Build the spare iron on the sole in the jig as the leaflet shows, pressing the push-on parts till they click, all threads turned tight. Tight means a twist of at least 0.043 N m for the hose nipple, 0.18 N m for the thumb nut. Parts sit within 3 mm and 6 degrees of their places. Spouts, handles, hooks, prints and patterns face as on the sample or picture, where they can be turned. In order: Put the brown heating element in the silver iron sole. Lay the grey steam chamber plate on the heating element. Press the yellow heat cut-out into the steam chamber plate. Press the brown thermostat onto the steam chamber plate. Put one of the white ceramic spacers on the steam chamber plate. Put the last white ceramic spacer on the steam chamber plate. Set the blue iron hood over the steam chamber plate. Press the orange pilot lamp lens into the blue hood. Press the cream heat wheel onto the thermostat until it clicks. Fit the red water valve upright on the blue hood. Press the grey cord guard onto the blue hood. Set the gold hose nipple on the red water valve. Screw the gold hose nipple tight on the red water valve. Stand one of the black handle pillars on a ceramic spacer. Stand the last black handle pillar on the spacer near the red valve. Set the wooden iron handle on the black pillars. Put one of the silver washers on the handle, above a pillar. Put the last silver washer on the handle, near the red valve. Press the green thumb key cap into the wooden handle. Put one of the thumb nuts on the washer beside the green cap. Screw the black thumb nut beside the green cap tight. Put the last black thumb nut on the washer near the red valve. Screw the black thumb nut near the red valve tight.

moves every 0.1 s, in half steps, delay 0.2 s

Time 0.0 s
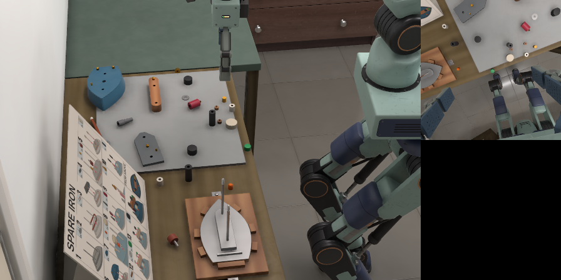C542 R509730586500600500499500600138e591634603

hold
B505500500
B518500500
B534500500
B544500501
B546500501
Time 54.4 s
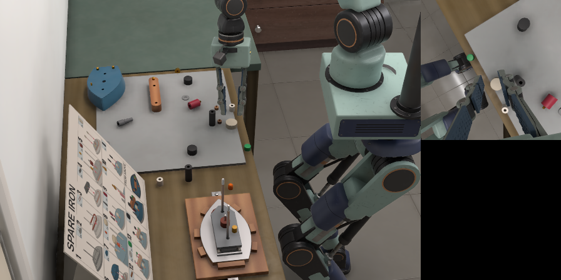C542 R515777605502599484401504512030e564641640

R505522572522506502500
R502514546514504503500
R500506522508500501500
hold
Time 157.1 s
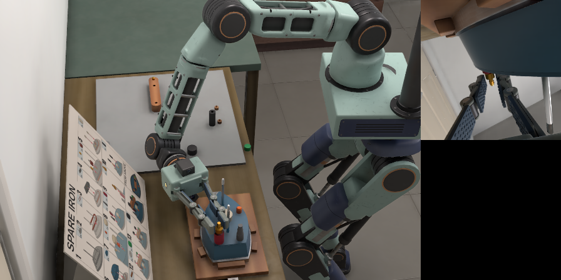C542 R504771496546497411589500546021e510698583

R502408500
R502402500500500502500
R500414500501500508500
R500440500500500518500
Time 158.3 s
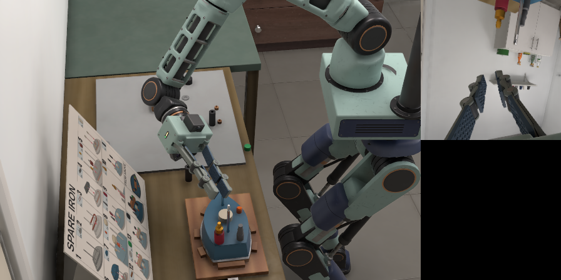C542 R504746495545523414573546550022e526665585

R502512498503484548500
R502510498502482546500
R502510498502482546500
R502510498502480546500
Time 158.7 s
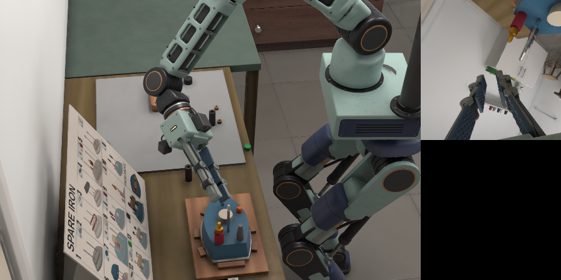C542 R504748495543540419547567558022e531660583

R502510498504478544500
R500510498504476544500e529480483
R502512498506476544500
R502512498506474542500
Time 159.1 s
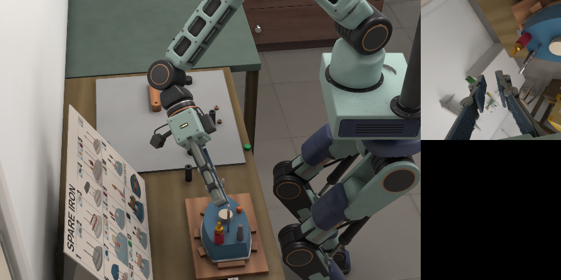C542 R505750494539556426512576564022e537656580

R502510498506470542500
R500510498506470540500
R500510498508468539500
R500510500508468537500
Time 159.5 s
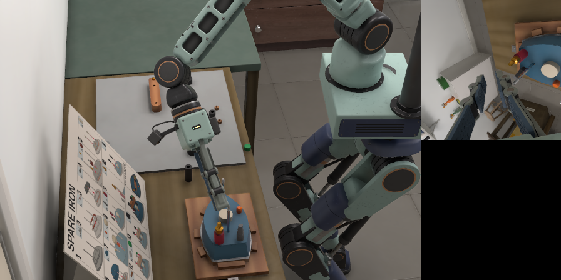C542 R505753494533570436475572565022e542653578

R502510498509466535500
R502510498509464535500
R502510498509464533500
R502510498511462531500
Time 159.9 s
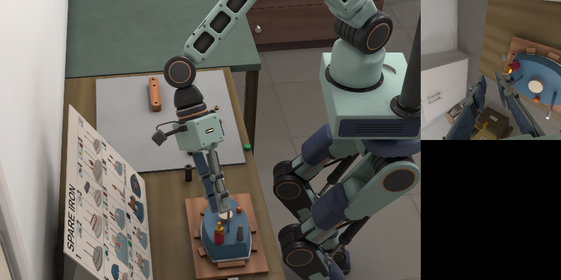C542 R505755494527581448442556558022e546652574

R502510498513462529500
R500512498513460529500
R500512500513460527500
R500510498514460525500
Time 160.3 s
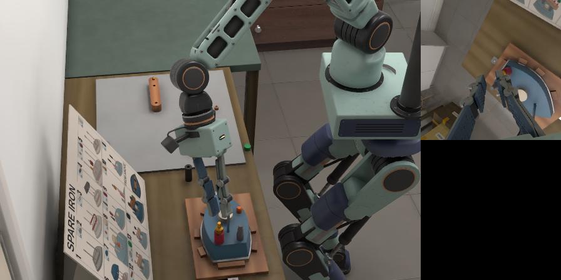C542 R505757493520591462416535541022e549652570

R502510498514458523500
R502510498514458523500
R500510500516458521500
R502510498518456518500
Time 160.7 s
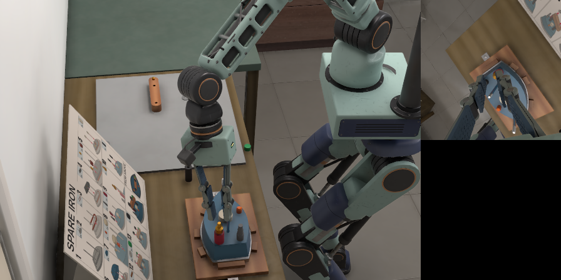C542 R505759493512597477402516515022e552653565

R502510498518458516500e517514466
R502508498517460514500
R502506500515466511500
R500506500513476507500
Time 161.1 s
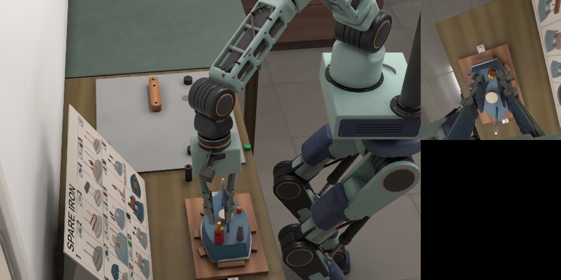C542 R505761492504600492401503484022e555656558

R500504500507486505500
hold
hold
hold
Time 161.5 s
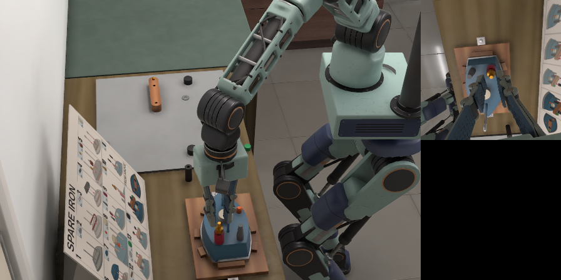C542 R505762492499600500405499468022e556658556

hold
R500506500
R500514500
R500524498
R500528498
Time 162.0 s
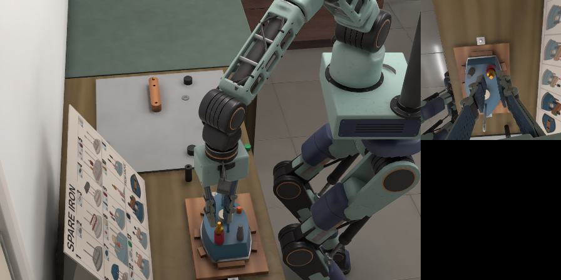C542 R505763492499600500405499469022e555658555

R498524500
R498518500
R500510500
hold
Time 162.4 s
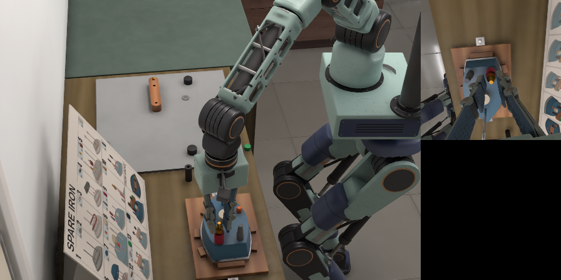C542 R505768492499600500405499469022e554660554

hold
R500500500500500500487
hold
hold
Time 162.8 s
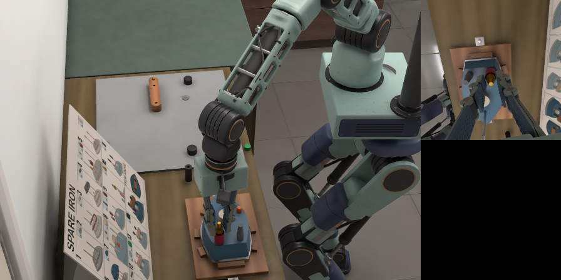C542 R505769492499600500405499469021e554660554

hold
R500500500500508500500
R500500500500544500500
R500500500500580500500
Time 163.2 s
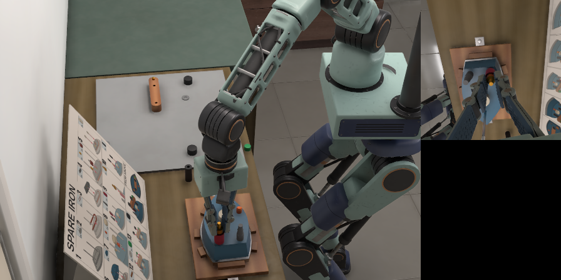C542 R505769492499600500405499469016e554660554

R500500500500598500500
R500500500500604500500
R500500500500602500500
R500500500500604500500e526508477
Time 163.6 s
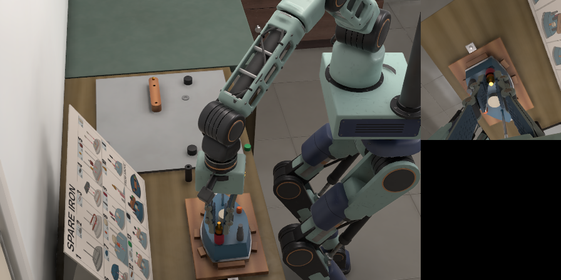C542 R505769492499600500404499528016e558661551

R500500498500604500500
R500500498500602500500
R500500500500602500500
R500500500500598500510
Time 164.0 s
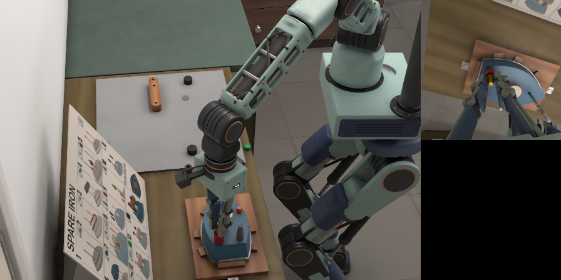C542 R505769492500600501451499587016e563662547

R500500500500560502506
hold
hold
R500500500500494500500
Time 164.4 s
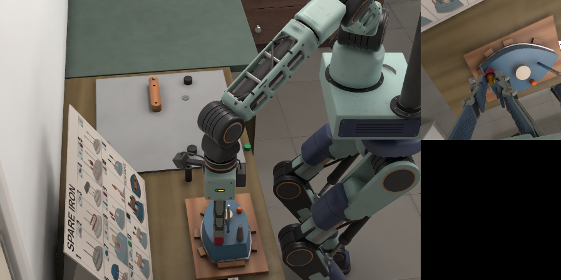C542 R505769492499600501505499600022e566663545

R500500500500460498500
R500500500500422498500
R498500502500406500500
R500500500500402500500e485494513
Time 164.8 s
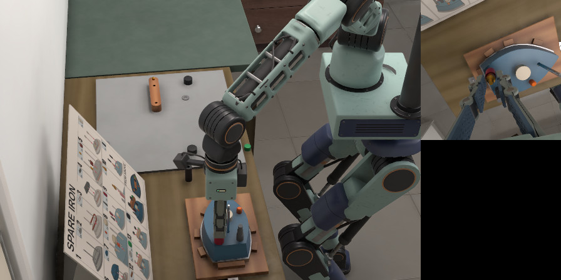C542 R505769492500600501484499599022e563662546

R500500500500402500500
R500500500500402500500
R500500500500402500500
R500500500500402500500
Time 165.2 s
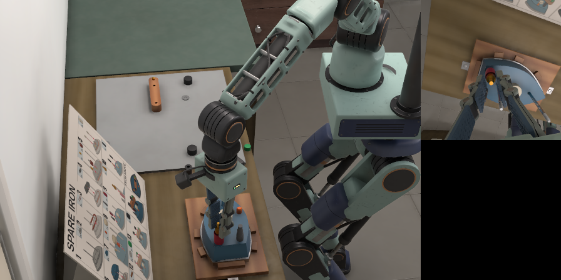C542 R505769492499600501422499563022e559661550

R500500500500402500500
R500500500500410498500
R500500500500444498500
R500500500500478500500
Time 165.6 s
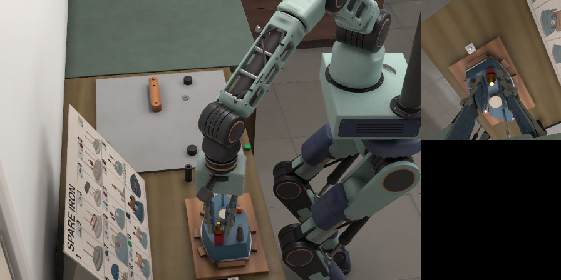C542 R505769492499600500400499495022e555660553

hold
R500500500500502500487
hold
R500500500
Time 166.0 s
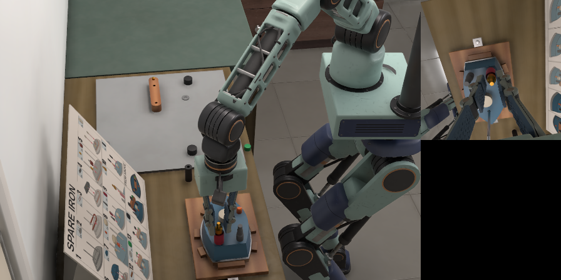C542 R505769492500600500403500478022e554660554

hold
R500500500500506500500
R500500500500540500500e515500489
R500500500500578500500
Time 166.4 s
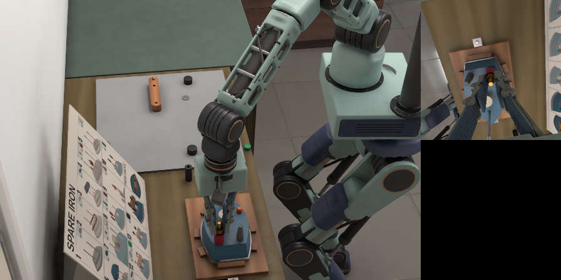C542 R505769492500600501402500479015e554661554

R500500500500596502500
R500500500500596502500
R500500500500596500500
R500500500500598500500
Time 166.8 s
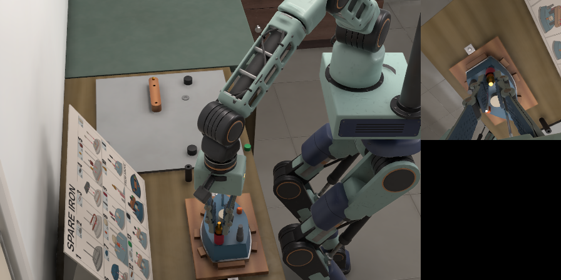C542 R505769492499600500406499535015e559661550

R500500500500598500500
R500500500500598500500
R500500500500598500500e526510479
R500500500500590502500
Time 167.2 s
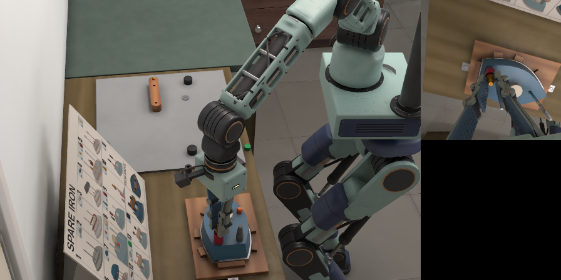C542 R505769492500600500454500589015e562662547

R500500500502556502500
hold
R498500500500502500500
hold
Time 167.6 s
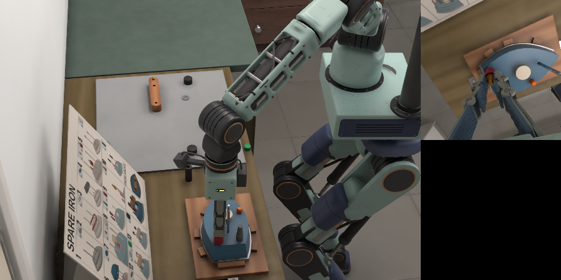C542 R505769492500600501505499600015e566664544

R500500500500500500510
R500500500500500500506
hold
hold
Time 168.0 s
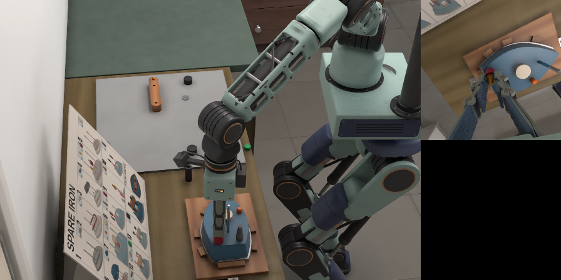C542 R505769492500600501505499600019e566664544

R500500500500494500500
R500500500500460500500
R500500500500422500500
R500500500500404500500
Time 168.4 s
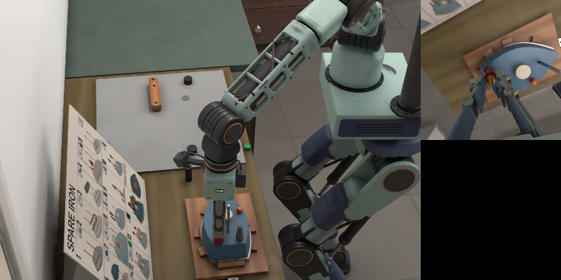C542 R505769492500600501499499600022e565663545

R500500500500400500500
R500500500500400500500
R500500500500402500500
R500500500500402498500
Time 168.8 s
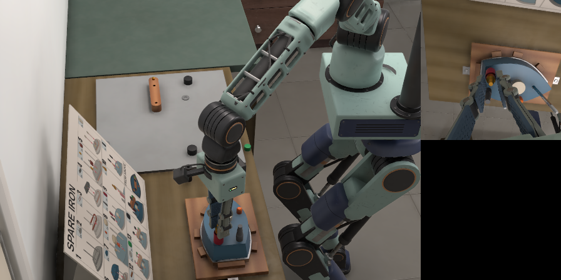C542 R505769492499600501435499576022e560661549

R500500500500402498500e483496514
R500500500500402500500
R500500500500408500500
R500498500500444500500
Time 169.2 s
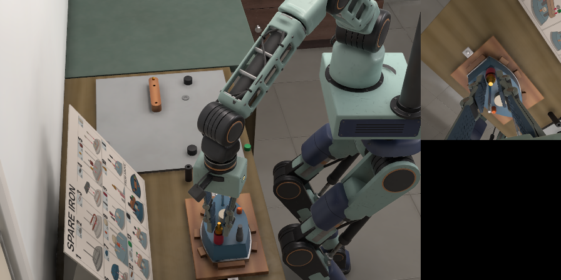C542 R505769492500600500401500512022e556661552

R500498500
hold
R498502500500500500487
hold
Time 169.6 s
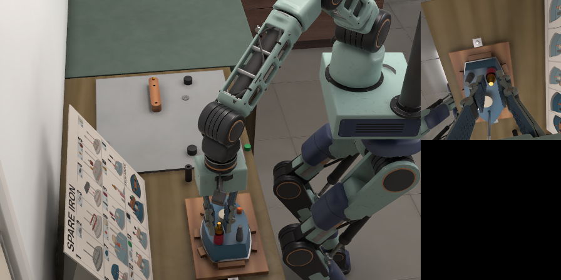C542 R505769492499600501402500478022e555660553

R500500500
hold
hold
hold
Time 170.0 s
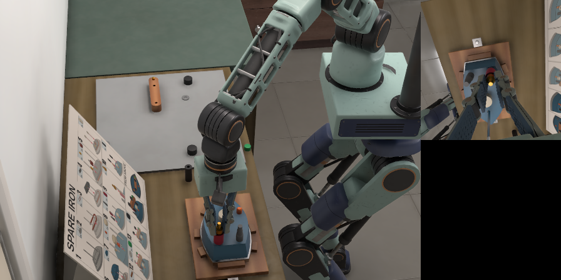C542 R505769492500600501402500478016e554660553

R500498500500508500500
R500500500500542500500
R500500500500576500500
R500500500500594500500
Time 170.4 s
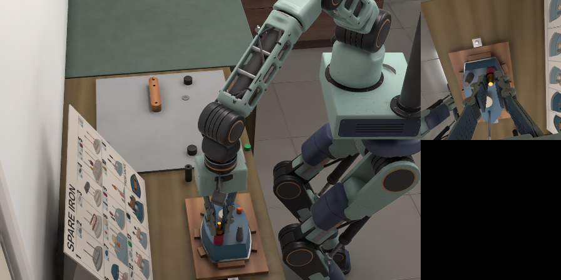C542 R505769492499600500401500484016e555660553

R500500500500598500500
R500500500500600500500
R500500500500600500500e528506479
R500500500500598500500
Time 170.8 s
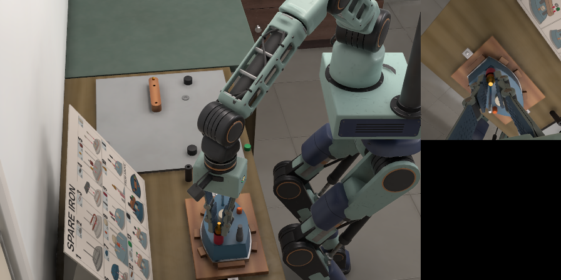C542 R505769492500600500414500551016e559661550

R500500500502598502500
R500500500502598502500
R500500502500590500510
R500500502500556500506
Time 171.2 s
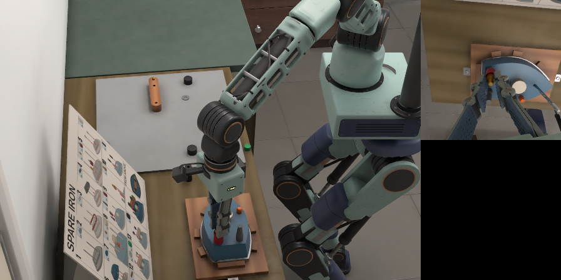C542 R505769492500600501471499596016e564663545

R500500500500520500500
hold
R500500500500492500500
R500500502500458500500
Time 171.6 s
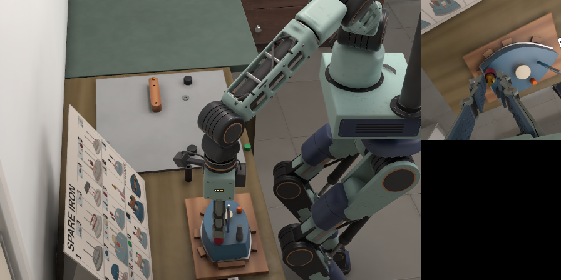C542 R505769492500600500505500600022e565663545

R500500500500422500500
R500500500500406500500
R500498500500402500500
R500498500500402500500e485496513
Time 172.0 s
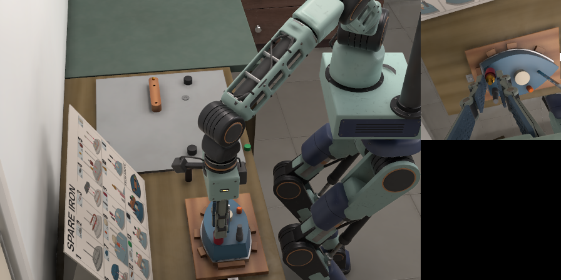C542 R505770492500600500466500594022e562662547

R500500500500402500500
R500502500500404500500
R498500502500402500500
R500500500500402500500
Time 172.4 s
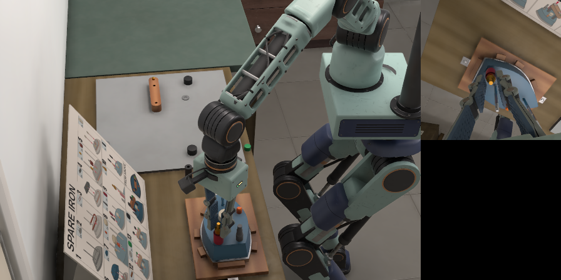C542 R505769492499600500412499548022e558661550

R502498498500408500500
R500500500500442500500
R500500500
R500500500500496500500
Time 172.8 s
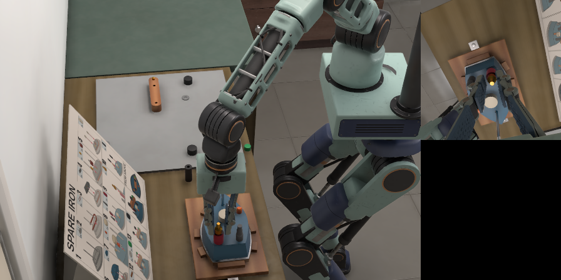C542 R505769492499600500402499482022e554660554

R500500500500500500487
R500500500
hold
hold
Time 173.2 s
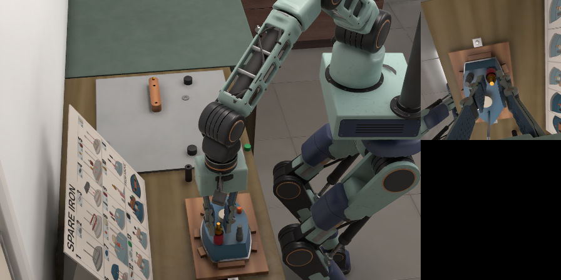C542 R505769492499600500402499478018e554660554

hold
hold
R500500500500506500500
R500500500500540500500
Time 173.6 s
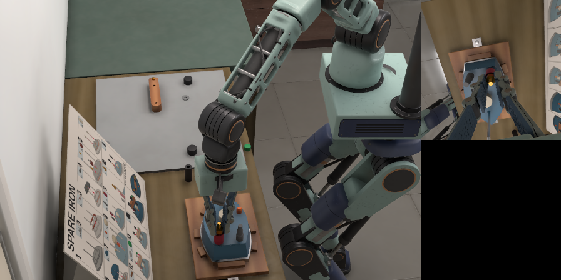C542 R505769492499600500402499478016e554660554

R500500500500578500500
R500500500500596500500e524502480
R500500500500596500500
R500500500500598500500
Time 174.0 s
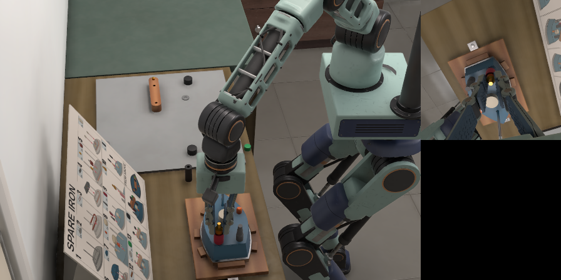C542 R505769492499600500401499517016e557661551

R500500500500598500500
R500500500500598500500
R500500500500598500500
R500500500500598500500
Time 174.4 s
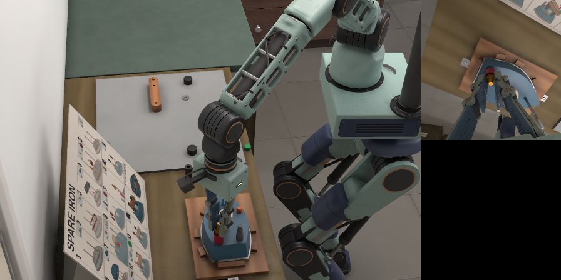C542 R505769492500600500438499579016e562662548

R500500500500592500500e524510482
R500500500500556500500
hold
R500500500500504500500
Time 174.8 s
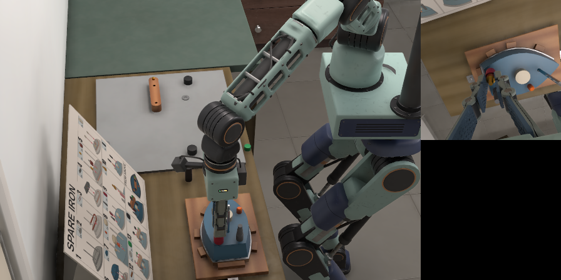C542 R505769492500600500501500600016e566663544

hold
hold
R500500502500498500510
R500500500500498500505
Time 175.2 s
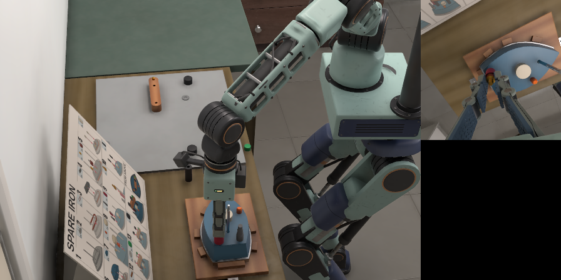C542 R505769492500600500505500600016e566664544

hold
hold
R500500502500494500500
R500500502500460500500
